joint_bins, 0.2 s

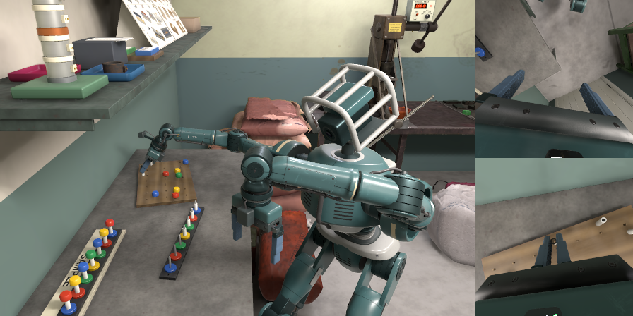R joints 101 105 -90 63 -97 64 -3, 288 -825 71, 43 -37 -82, -64 -77 1, 11. L joints 124 12 -102 67 -58 99 -125, 492 43 232, 0 0 -100, 0 100 0, 110. Torso joints 239. Base. Camera 1004 509 752, -64 -66 -40, -72 70 0

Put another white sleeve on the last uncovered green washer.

119 140 134 176 114 132 168 20 128 128 128 128 128 128 128 255 128 128 128 128
